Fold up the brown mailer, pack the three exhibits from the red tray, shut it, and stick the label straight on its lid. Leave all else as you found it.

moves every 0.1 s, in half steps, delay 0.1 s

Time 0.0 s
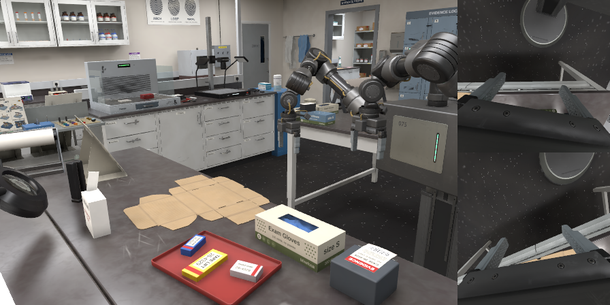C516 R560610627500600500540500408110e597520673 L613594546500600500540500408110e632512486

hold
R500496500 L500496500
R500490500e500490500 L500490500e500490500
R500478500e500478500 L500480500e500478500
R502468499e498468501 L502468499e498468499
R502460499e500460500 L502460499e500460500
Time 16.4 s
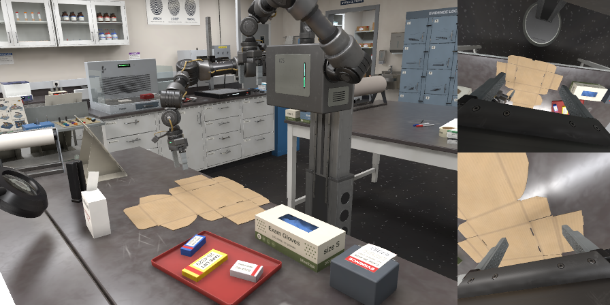C516 R442622614512598487456517588110e451526677 L519537619500600500552500415110e546455563

R484490494503488510500
R493494498502494506500
hold
R500500500
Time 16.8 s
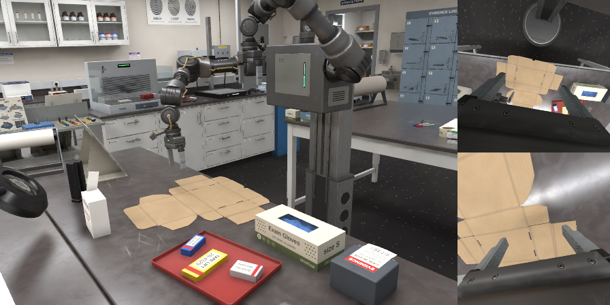C516 R439620613506599489448512585110e451522672 L519537619500600500552500415110e546455563

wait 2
L494502487504484499460
L486504475508470500460
L482508468510460499460
L482512468510460499460
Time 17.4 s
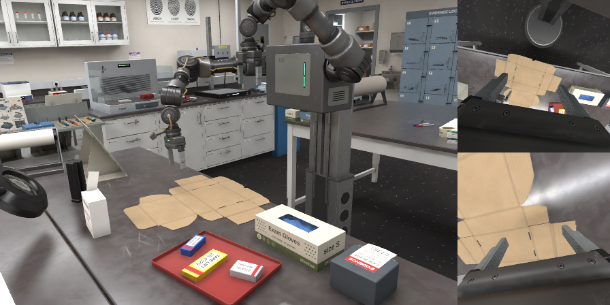C516 R440620613506599489448512585110e451522672 L518537617500600503561502421094e546457559

L484514467510462497464
L485514469510462497500
L483516472508460498500
L483520472508460498500
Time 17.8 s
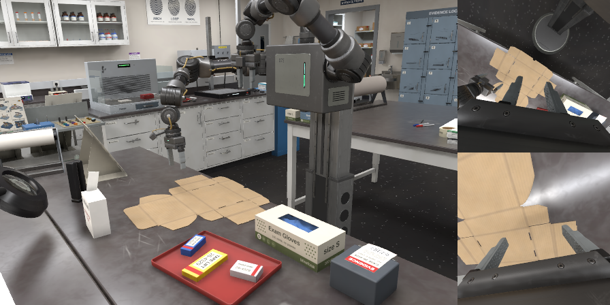C516 R439620613506599489448512585110e451522672 L514540611500600510580506440044e545462549

L483520470508460498500
L484522467507462496500
L484524467507462496500
L483524470507460496500
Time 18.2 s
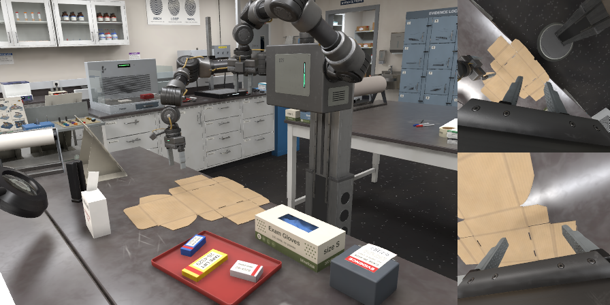C516 R439620613506599489448512585110e451522672 L511544605499599515594506466044e545468541

L483524470507460496500
L483526470505462494500
L483528470505462494500
L483530470507460494500
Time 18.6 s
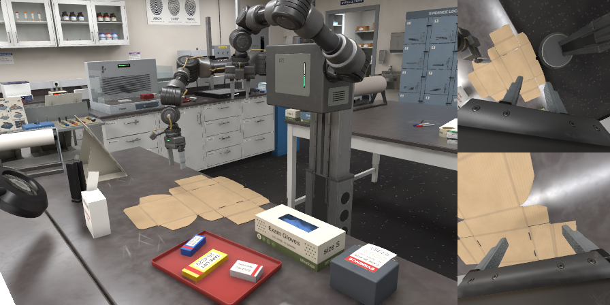C516 R440620613506599489448512585110e451522672 L507549598498598519600504493044e545475534

L484530467507460494500
L484534467505460494500
L482534468505460494500
L483534470505460494500
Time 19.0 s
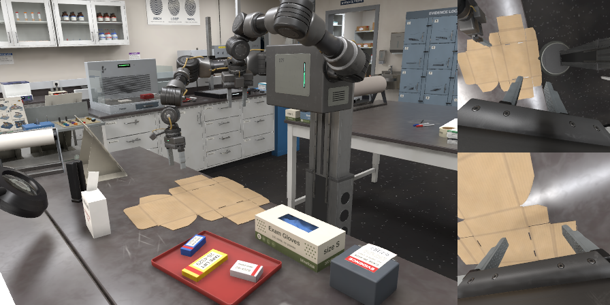C516 R439620613506599489448512585110e451522672 L504556592496597522598499521044e546482528

L483534470504462493500
L485536469502462493500
L482538468502460493500
L482538468502460493500e504530480
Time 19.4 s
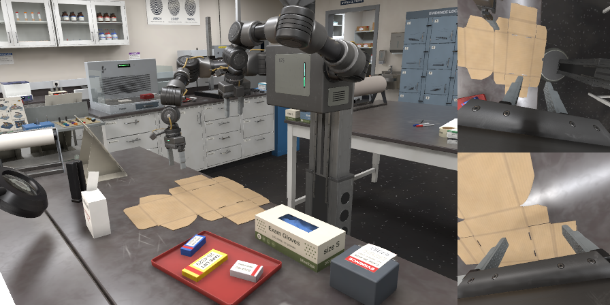C516 R439620613506599489448512585110e451522672 L500563585495597524588493547044e546489524

L482540468504460493500e504528484
L484540467502460493500
L484542467502462493500
L483544465502460493500
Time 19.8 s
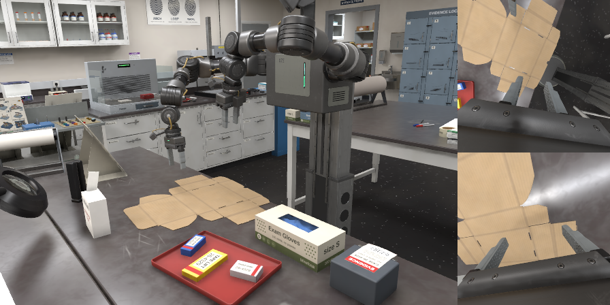C516 R439620613506599489448512585110e451522672 L496571579493597524571488570044e546495521

L482544468502460493500
L482544468500462494500
L484546467500462492500
L484546467500460492500
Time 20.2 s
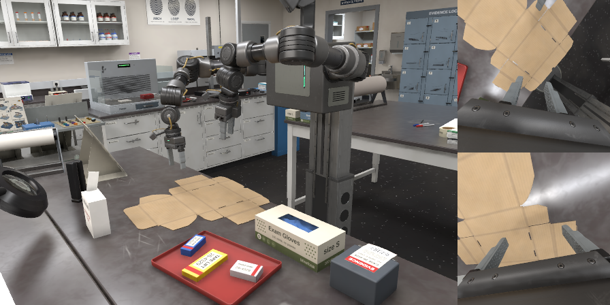C516 R439620613506599489448512585110e451522672 L493580572491597523548483586044e546502518

L484546467500460492500
L483548465500462492500
L483550465500462492500
L483552465498460494500
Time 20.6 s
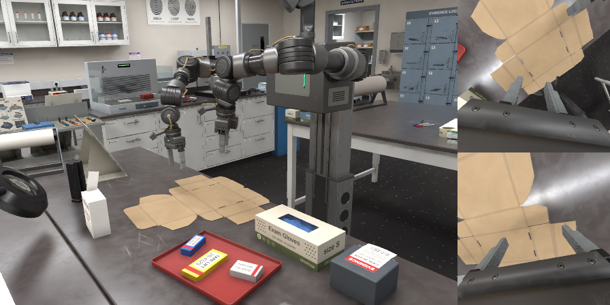C516 R439620613506599489448512585110e451522672 L489590565492597521521481596044e545509518

L483552465498460494500
L484552467498462492500
L482554468498460492500
L482556468498460492500
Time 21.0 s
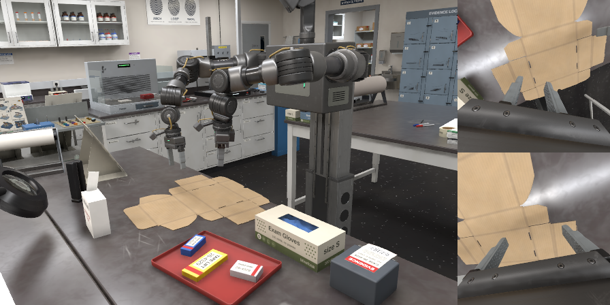C516 R440620613506599489448512585110e451522672 L486601558491598518492481598044e544517518

L483556465496462493500
L483556463496462493500
L483558465496462493500
L486556467496464493500
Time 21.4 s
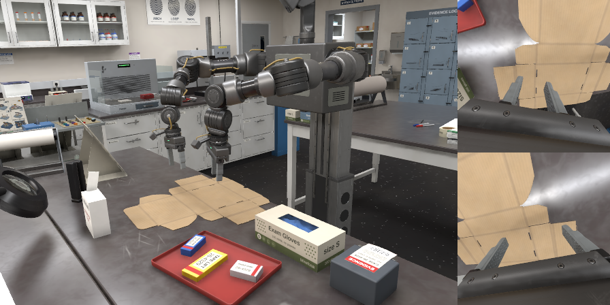C516 R439620613506599489448512585110e451522672 L482612550493599514464485592044e542525521

L491536478497476497500
L496512493
L500498500498498501500
L502498501
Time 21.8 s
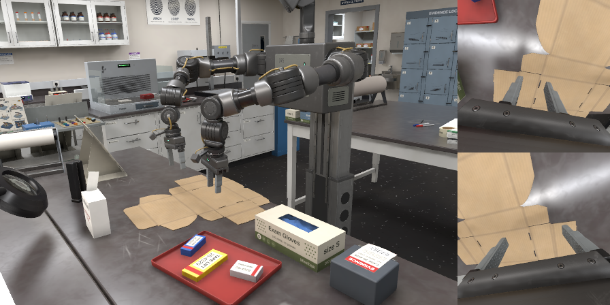C516 R439620613506599489448512585110e451522672 L480620546494599511448487585044e540530524

hold
hold
R495524504500500500460 L501526496
R492550509500500500460 L502550491
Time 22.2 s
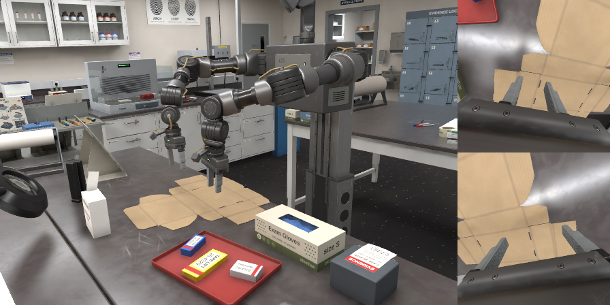C516 R440620613506599489448512585110e451522672 L480620546494599510448488585044e540530524

R489566512500500500460 L505566490
R488562510500500500460 L501562489
R489562512500500500460 L503562489
R491560511500498500468 L503560491501500502500
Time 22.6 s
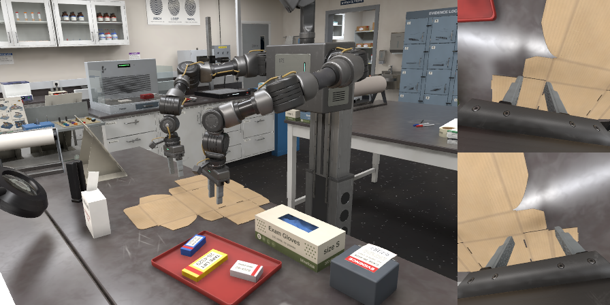C516 R437631614507599490448512585076e452530671 L481631544494599511448488585044e539537525

R494556508 L504556493
R497550503 L505550496
R500534500 L501532498
R501520502 L500520500
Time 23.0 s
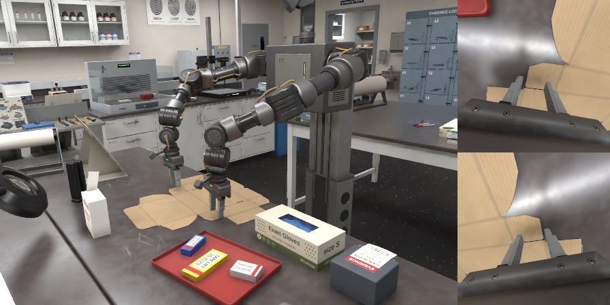C516 R436643616507599490448512584044e454538669 L481643543494599511448487585044e539545528

R500510500 L498512501
R500508500 L501510502
R500510500
hold
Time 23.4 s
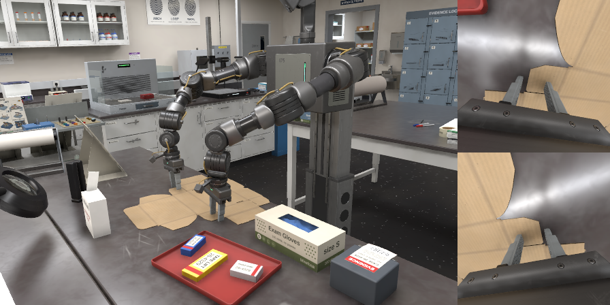C516 R436645616506599490448512584044e455540668 L481645542493599510448488585044e539546529

hold
R503506497 L498506507
R504504493 L495504512
R505502490 L492504515
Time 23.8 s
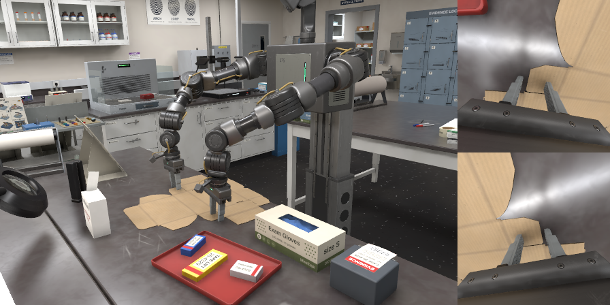C516 R436646616506599490448511584044e455540668 L481645542493599510448488585045e539546530

R508502485 L491504517
R509502487 L491502517
R509502487 L491502517
R505498490 L493498512
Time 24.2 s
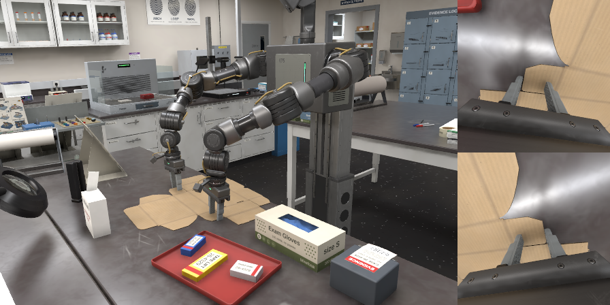C516 R437645614506599490448511584045e455540666 L480646544494599510448489585045e537547531

R505492490 L493494512
R505484490 L493484512
R507476489 L493476512
R510468485 L492468515
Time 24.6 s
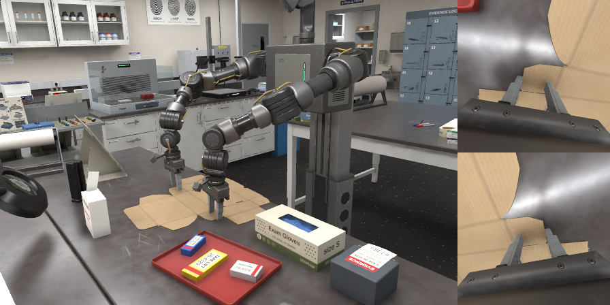C516 R437644614506599491448511585046e455539666 L480645545494599509448489585046e537546531

R513464481 L489462520
R517460474 L483458528
R521458467 L479458535
R527462457 L475462543e483472513
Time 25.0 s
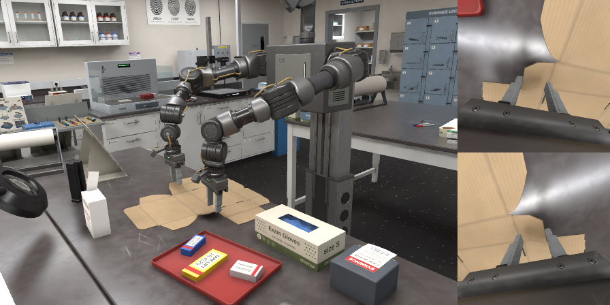C516 R438637613505599491448510585046e454535667 L479637546494599509448489585046e537541530

R529470452 L471468548
R533478449487500491500e502486491 L470478553513502509500
R532486447477500486500e495498512 L468486553523502514500
R531500449474500483500e494518523 L469500551527500515500
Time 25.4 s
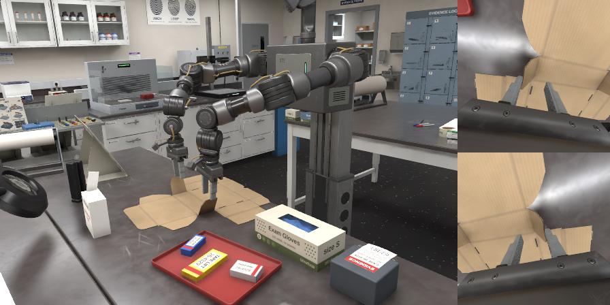C516 R443629605506599489448513585045e455529663 L474629554492599511448487585045e533536533

R531510451473498481500 L471510550529500514500
R527522457473498481500 L472522546529500514500
R522532462474500483500 L477532540527500515500
R519540467474502483500 L481542533525500515500
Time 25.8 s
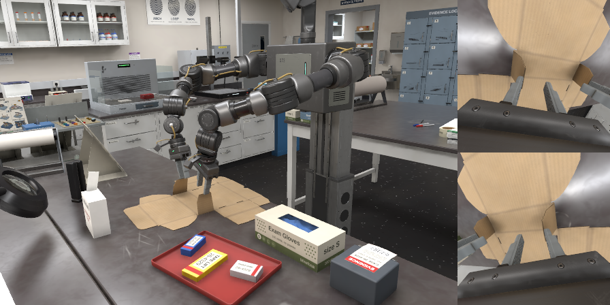C516 R449627595518594472450533580043e454533667 L468627564482594529451466580043e536540531

R518530468475500485500 L480532531525500515500
R515530479478500488500 L487530520523500514500
R512526486480500489500 L492526515519500513500
R508524491485502492500 L497524509514500511500
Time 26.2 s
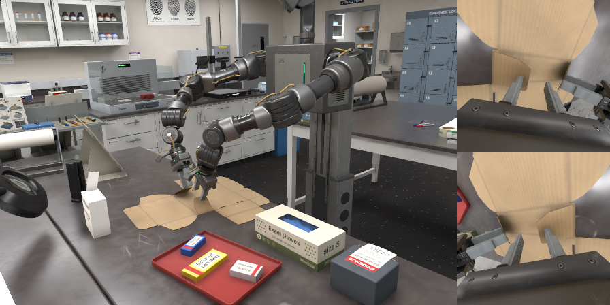C516 R452635589527586457455551573044e455543670 L464635570474586544455449573044e539550530

R503520495490500495500 L498520507510500505500
R501512498
L499506502
hold
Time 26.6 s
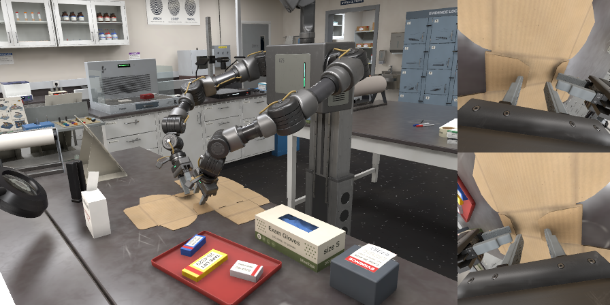C516 R454639587531581450457558569044e456549671 L464639572470581550458441569044e541555531

R500500500 L500500500
hold
hold
hold
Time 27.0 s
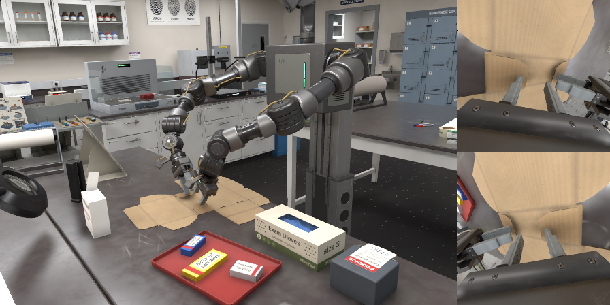C516 R454639587531581450457558569044e456549671 L464639572469581550458441569044e541555531

R496478507512500507500 L504478493488500493500
R492452517522502512500 L510454485479498485500
R503426524517504509500 L510440485483490486500
R520422532509508503500 L511448488494482487540
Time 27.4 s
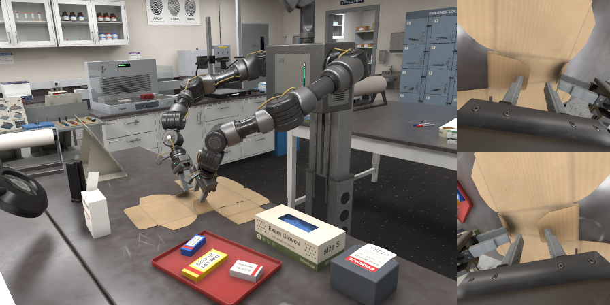C516 R453635589527586456455551573044e455543671 L464635570473586544455448573044e540550530

R531438535508518500500 L508462493502474487540
R539462534510530497500 L507476494504468486540
R546484530510536497500 L504486493504464484540
R550492527510538497516e495498526 L505488490504464484540
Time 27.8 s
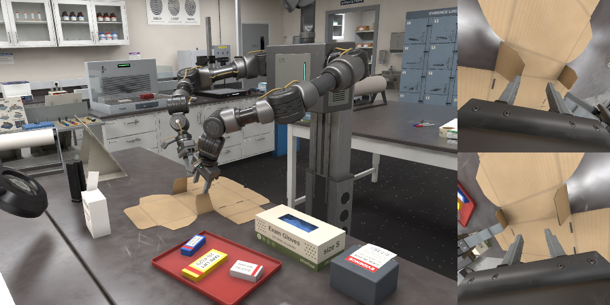C516 R458622596521589460465545582044e451536680 L466626568474588539439454564059e541545527

R554498521512538497500 L507488489506464484536
R556500513512538497500 L509490489506464486500
R559504503512536497500 L509490489504464486500
R560506497512538497500 L509490487504464484500
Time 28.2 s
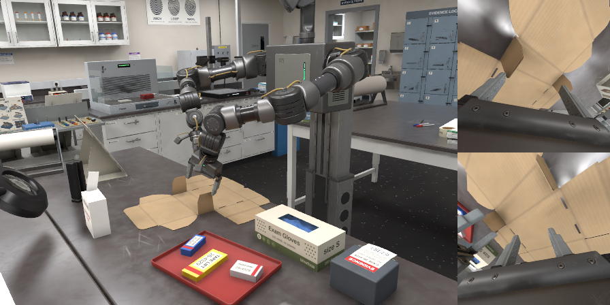C516 R469621600511592462489539591060e450536683 L467624566474590535420460544110e542545525

R556506492512538497500 L509492487504464484500
R555508488512538497500 L509494487506464484500
R556508485510538499500 L511496488506466484500
R558508485510538499500 L511496486504466486500
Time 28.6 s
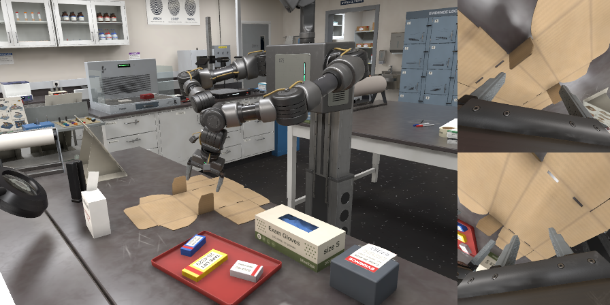C516 R480623599504594467515532593060e453538675 L469622564476592531407469520110e543545524

R558508485512538497500 L512496486504464486500
R559508487512538497500 L512498486504464484500
R557508487512538499500e535502421 L511500486504464484500
R554508486512538499500e536488418 L511502486504466484500
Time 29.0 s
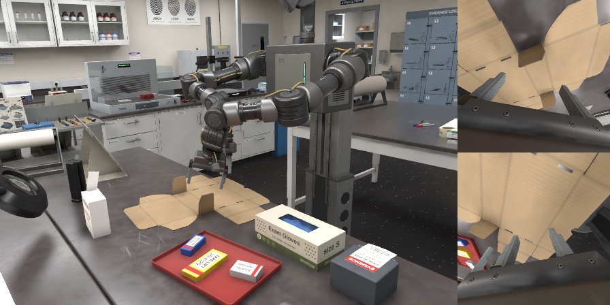C516 R492624596497596474540525588060e458541660 L471622561478593529402478495110e544546524

R556508485512538497500e543472412 L511502486504464486500
R557508487510538497500e546464415 L511506486504464486500
R559506487510538499500e551470418 L511508488506464484500
R559508487512538499500e554476423 L510514491506466484500
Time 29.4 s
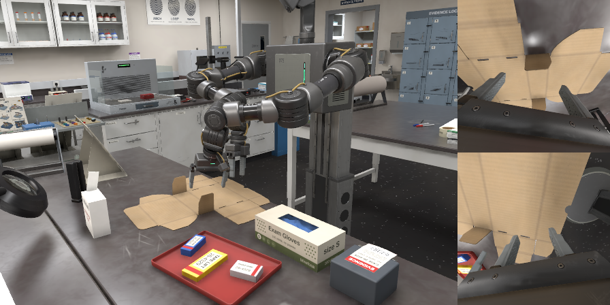C516 R503626593493598482563518576060e466536643 L473622558481595526405489470110e544547524

R555514488512538497500e557494433 L508528491504470486500
R551526489510536497500 L505546494502476491500
R543552491508526498500 L501574498500486494500
R536572494506514498500 L502594499
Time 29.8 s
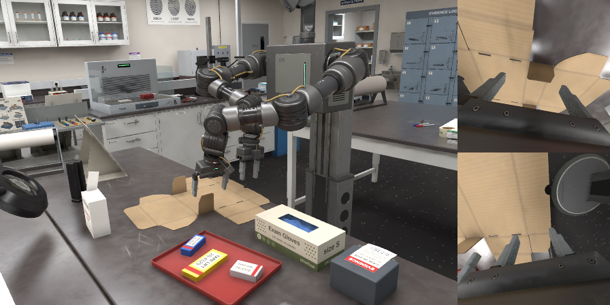C516 R515629590491599492581512557060e478535629 L475628556484595525414499450110e544550526

R520562496 L502580499500500500500
R506538498 L501552502
R499522498498500501500 L502526501
R498518501 L503514503
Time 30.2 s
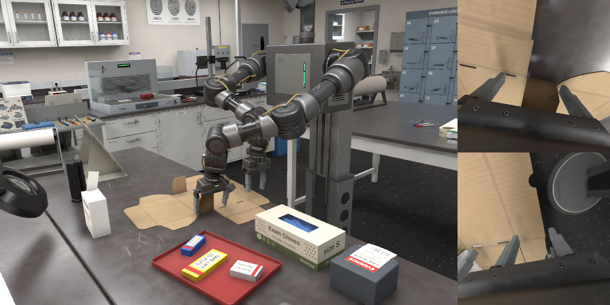C516 R519641589491600495585510552060e484545626 L475643556485596526415501448110e543558531

R498512501 L505508503
L505510503
hold
R500500500 L503510503
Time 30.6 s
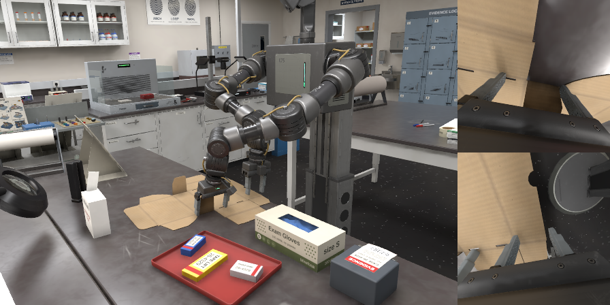C516 R519644589491599495585510552060e484547627 L476645556485595526415500448109e543559531

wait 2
R499508498 L505510503
R497516497
R493514496 L507510504
R489504493 L510510505
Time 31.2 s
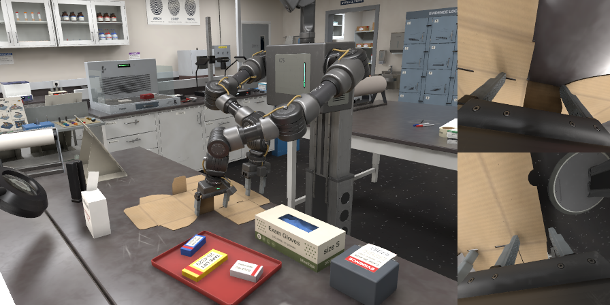C516 R519645589491599495585510552060e484548627 L476645556485595525415500448109e543559531

R488500493 L512510507
R487500491 L515510508
R485498490 L515510508
R480498487 L517510509
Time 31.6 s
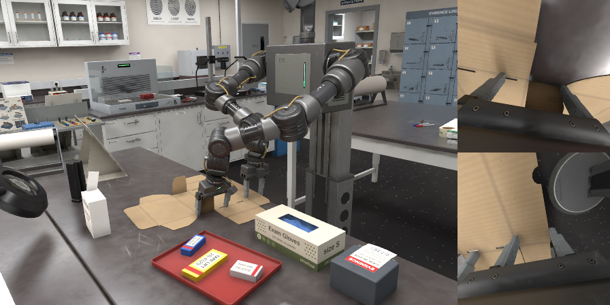C516 R518646588492600495585509553062e484548627 L477645557484595525415500448110e544559530

R480494487
R482490489
R480484489 L516512512
R480482487
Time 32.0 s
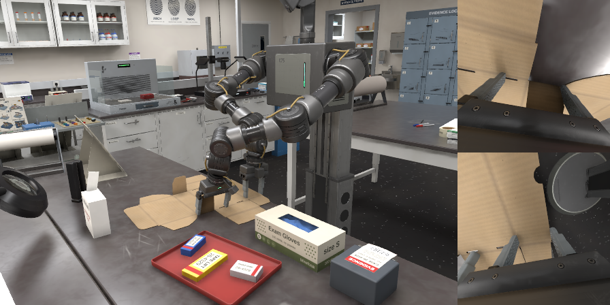C516 R517645588494600496585507553064e484548628 L477645557482595524415498447110e546560529

R480478487488500510506e490476501
R477474486481500514500
R477472486474500516500
R475470485472500519500
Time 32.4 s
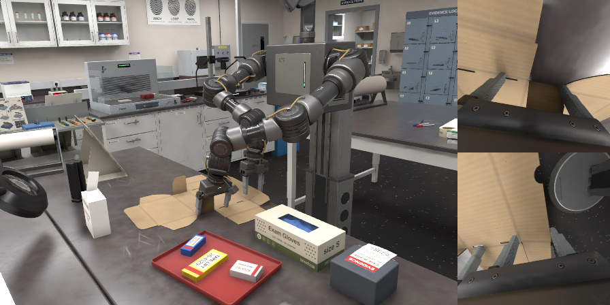C516 R517641587492599492584512553064e482544628 L477645557482595524415498447110e546560529

R470466484469498522500 L515512510
R470464482465496523500 L514512511
R468468482467496522500 L513512509503502495500
R475476485472496519500 L510512505
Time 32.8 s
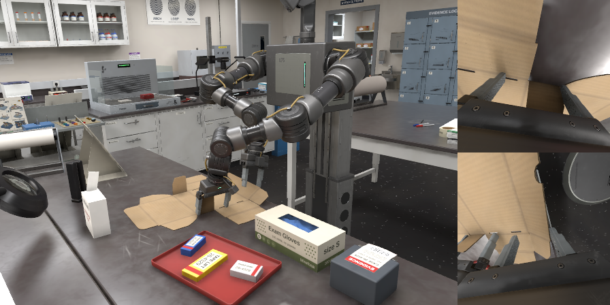C516 R515634586482595473581530551062e479541630 L477645557482595524415498447110e546560529

R480480487477496515500 L508512506
R482480489479496513500
R475478485481496514500 L506510505
R465476481482496516500e495486504 L502510501
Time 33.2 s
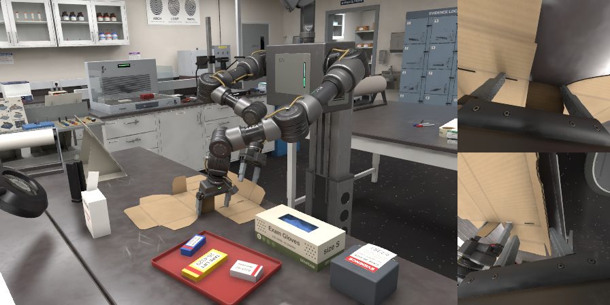C516 R511630584474587457576546547061e477540631 L477645557484595525415500447110e545560530

R458480477482496518500e493486504
R455488476482496518500e489496512 L500510500
R453500483486496510500e473494527
R450508492491496505500
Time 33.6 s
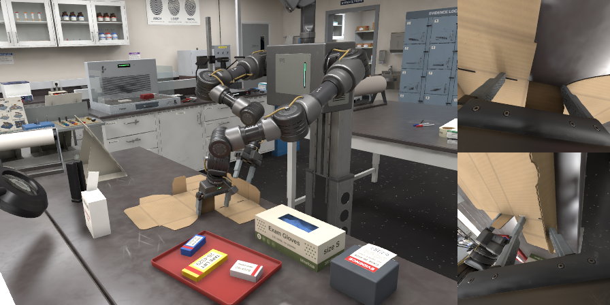C516 R505626580467578446569559543061e475538633 L477645557484595526415500447110e544560530

R448514501494496500510
R453516504e459504552 L499510498
R458518506496496499500e461514558
R464520506498496499489e468522555
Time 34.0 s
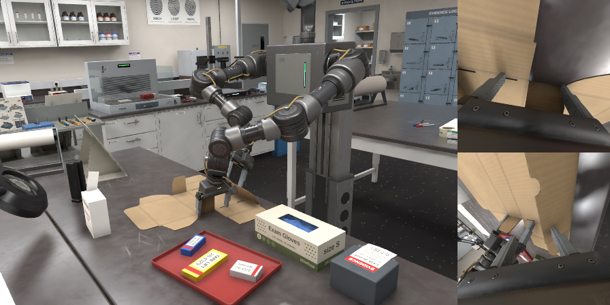C516 R496628579468575442568561541071e468537641 L477645557484595526415500447110e544559530

R471518507e478522544
R478514504e486520531
R482510501
R487504506
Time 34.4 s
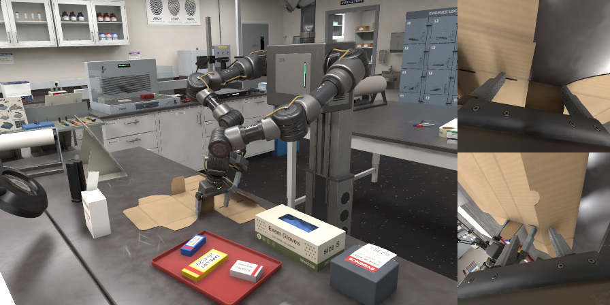C516 R492631580470575441568560542060e463541650 L477645557484595525415500447110e544559531

R500482534510502497500
R514460567521504492460e490466501
R518456595526506488460e487454500
R513470607526506488460e487450504
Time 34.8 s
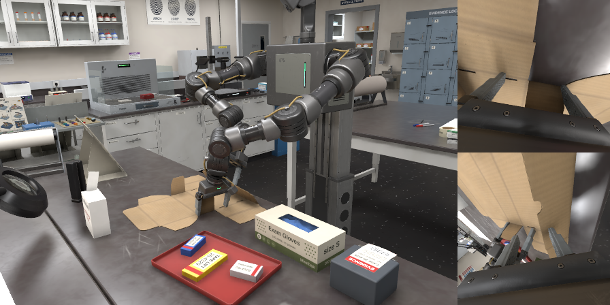C516 R493627587473579446570555545056e461539652 L477645557484595526415500447110e544559530

R508484612527506486460
R507492615527504486500
R502504618527504486500
R498514620528506483500
